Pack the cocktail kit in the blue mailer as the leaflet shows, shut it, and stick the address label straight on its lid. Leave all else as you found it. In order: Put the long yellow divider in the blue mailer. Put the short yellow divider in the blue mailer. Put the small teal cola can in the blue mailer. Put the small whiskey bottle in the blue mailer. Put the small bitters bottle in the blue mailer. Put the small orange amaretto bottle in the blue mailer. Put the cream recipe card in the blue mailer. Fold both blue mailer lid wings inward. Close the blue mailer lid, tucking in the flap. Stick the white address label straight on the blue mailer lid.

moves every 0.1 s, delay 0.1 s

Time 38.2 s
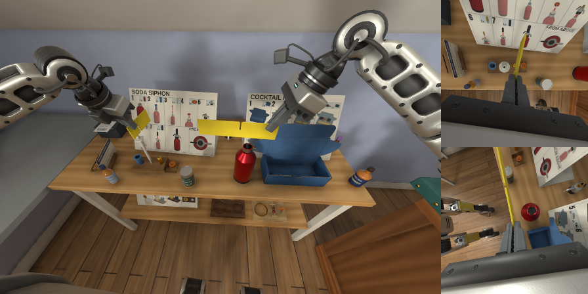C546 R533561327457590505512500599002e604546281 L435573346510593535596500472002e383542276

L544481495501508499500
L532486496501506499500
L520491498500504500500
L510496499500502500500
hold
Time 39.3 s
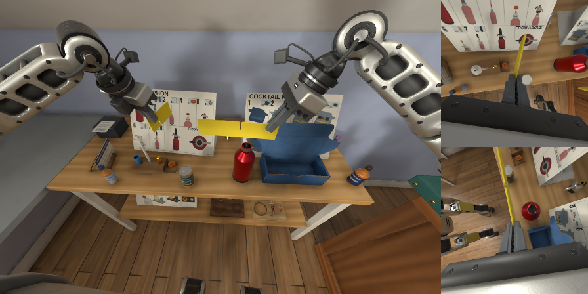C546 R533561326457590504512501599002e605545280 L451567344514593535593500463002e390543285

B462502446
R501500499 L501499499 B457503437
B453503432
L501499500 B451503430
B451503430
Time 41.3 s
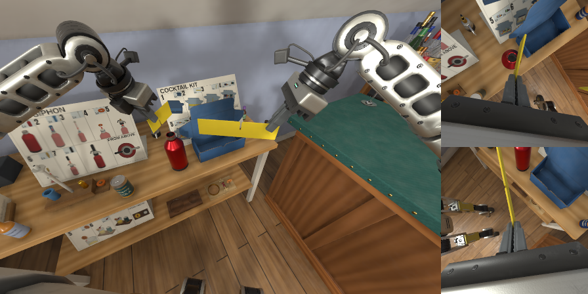C546 R533561327456590505512500599002e605546284 L451566344514593535593500463002e390543289

B542500500
B530500500
B517500500
B507500503
B510500514
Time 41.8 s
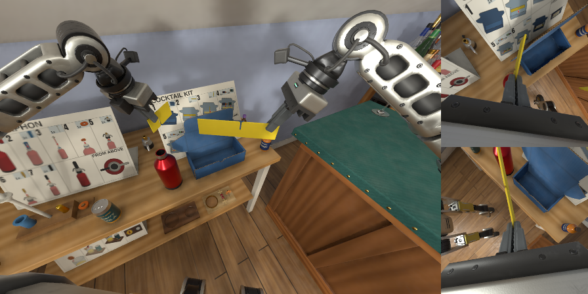C546 R533561327456590505512501599002e604546281 L451566344514593535593500463002e389543285

B521500531
R499502503 L499502502 B533501548
B541502558
R498500501500499500500 L498500500 B545503562
B542502559
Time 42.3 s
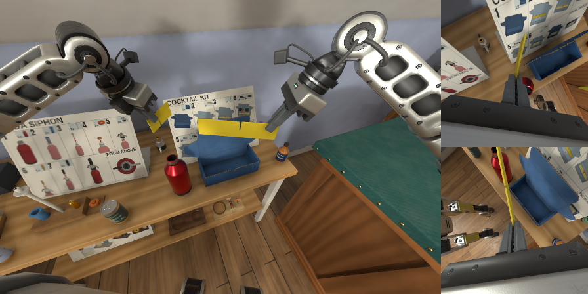C546 R533561327456590505512500599002e603546286 L451566344514593535593500463002e388543285

B535502550
L501500499 B525501535
R501499498 B512500517
L501499499
L502498499
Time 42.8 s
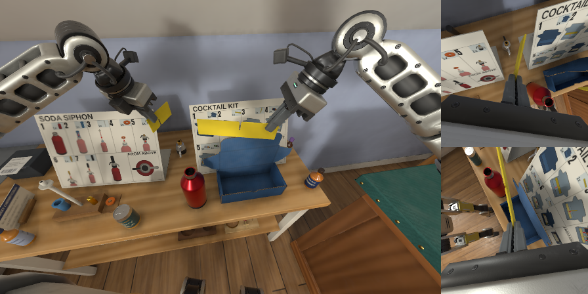C546 R533561327456590505511500599002e605546280 L451567344514593535593500463002e390543285

R500499499500501500500
hold
hold
L500500499
hold
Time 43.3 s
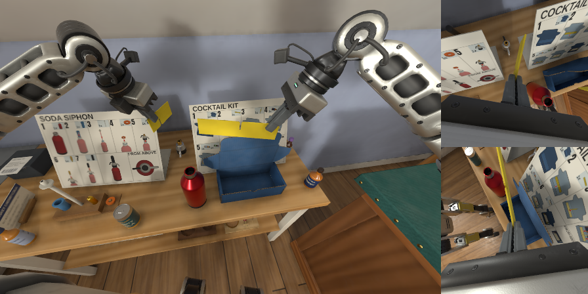C546 R533561327456590505512500599002e604546281 L451566345514593535593500463002e390543286

hold
R503505500500499500500
R508511499500497500500
R514520498500494500500
R519528498500492500500
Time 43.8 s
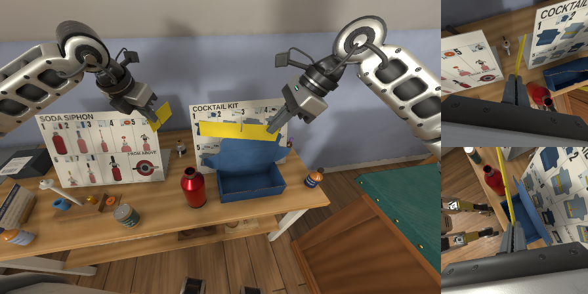C546 R537566326456590503507500600002e607548278 L451566344514593535593500463002e390543286

R523534498500491500500
R525536497500490500500
R524534497500490500500
R521531497500491500500
R515523498500493500500
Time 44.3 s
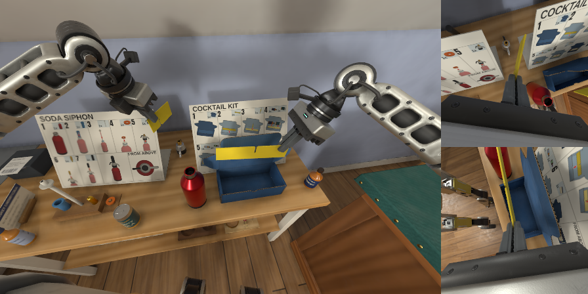C546 R548583325456590496491500600002e612554270 L451566344514593535593500463002e389543286

R510514499500496499500
R505506500
hold
hold
R499507501 L505502494499499500500
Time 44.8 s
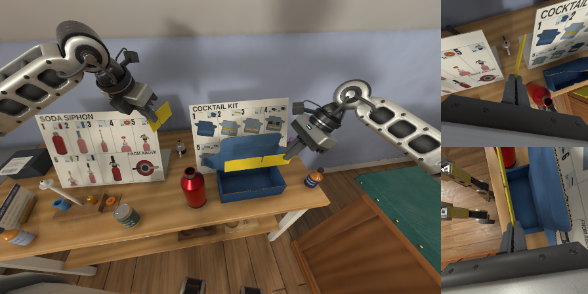C546 R552588324457590493485500599002e613555268 L451566344514593535593500463002e390543286

R499517502 L511504486499498500500
R500531503500499501500 L520507476498497499500
R499542504501499501500 L527510467496496499500
R499547505 L531512462496496499500
R499545505 L532512460496495499500
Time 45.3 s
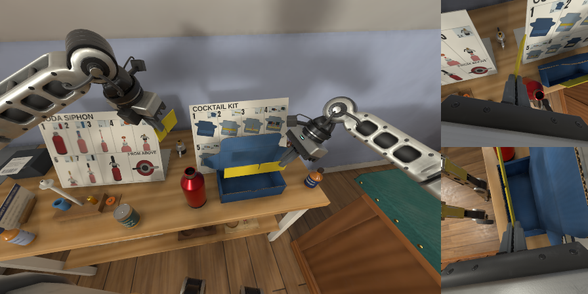C546 R551604326456590493484500599002e610562267 L461570332513594532595498468002e393546289

R499541505 L532513461495495499500
R499539506 L533514462495495499500e521502519
R499535506 L534516465496494499500e524496521
R500531505 L535518468496493500500e528493524
R500523503 L536522471495492500500e536494525
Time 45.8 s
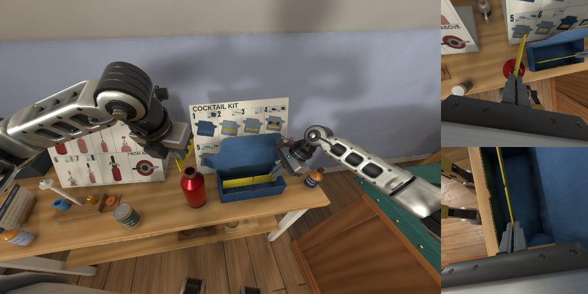C546 R551626329456590493484500599002e604569268 L479578311511596526597495478002e406546300

R500514501 L537524475495491500500e542495524
R500508500 L539525480496490501500e548502522
R500504500 L539526484498490502500e552503518
R500502500 L540528491499490502500e550505513
R500501500500500500510 L540527498501491502500
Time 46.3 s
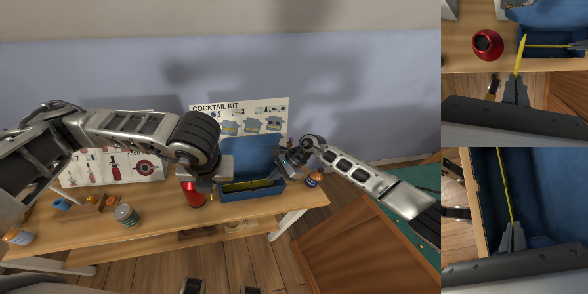C546 R551632330456590494484500599002e603570268 L500592300504598522600497496002e433547310

R500501500500500500507 L539525507502492502500
L538522516502493501500
L536518526503495500500
L535515533504496500500
L534514535504496500500
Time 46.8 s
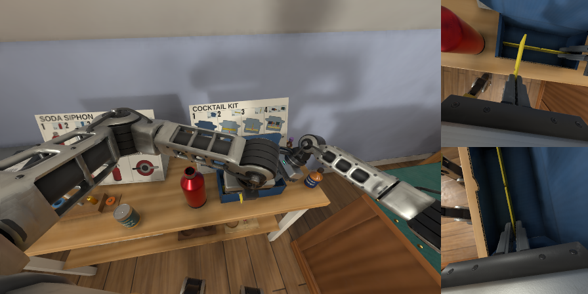C546 R551632330456590494484499599008e603571268 L521604308497597526600500510002e454551310

L531513533504496500500
L523509526503497500500
L515505517
L507502509501500499500
hold
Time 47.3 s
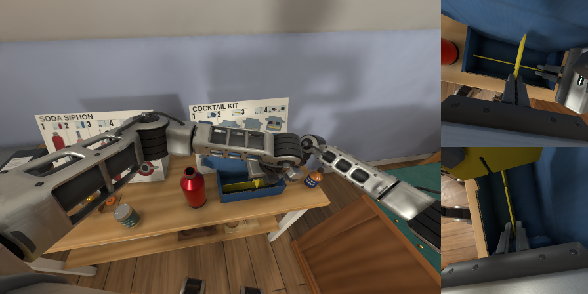C546 R551632330456590494484500599008e603570268 L534610321495595530599500515002e465552308

hold
hold
L500505501
L500510501
L499514501
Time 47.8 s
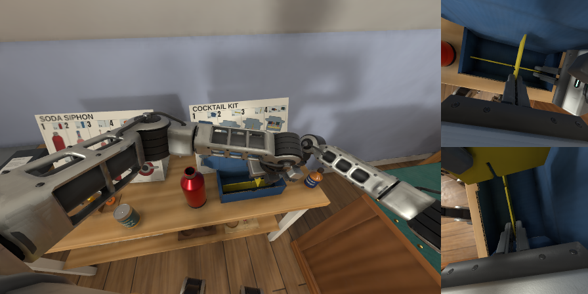C546 R551632330456590494484499599008e603571268 L534611322495595530599500515002e465553308

L499516501
L499513502
L500509503
L499507502
L500507501
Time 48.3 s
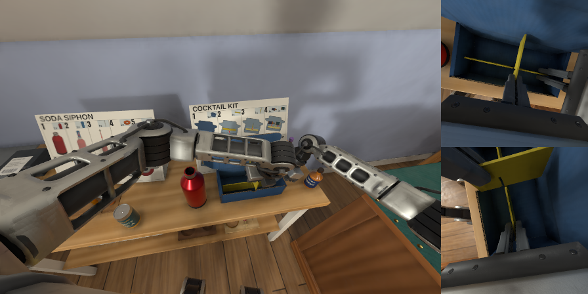C546 R551632330456590494484499599008e603571268 L534618323495595530599500515002e465555307

L500506501
L500506501
L499507501
L500507500
L499507500500499500500
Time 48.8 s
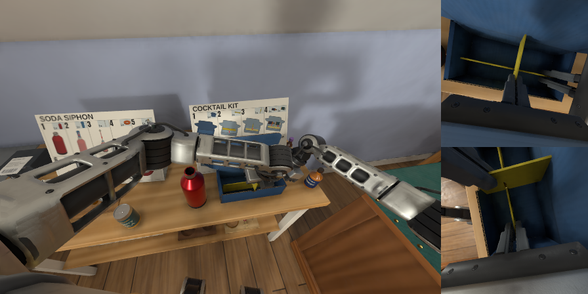C546 R551632330456590494484499599008e603571268 L534622323495595530599500515002e465557306

L499507499
L499507500
L499507500
L499507500
L499508500
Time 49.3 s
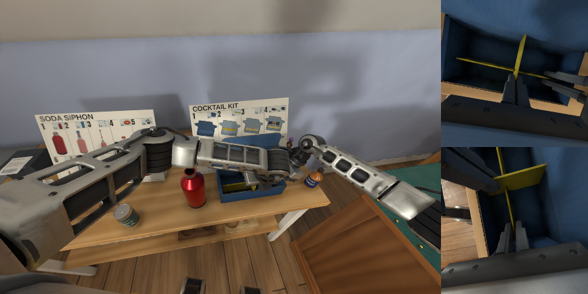C546 R551632330456590494484499599008e603571268 L533626323495595530599500516002e465559305

L500509500
L501510500
L500510500
L500509499
L500506500
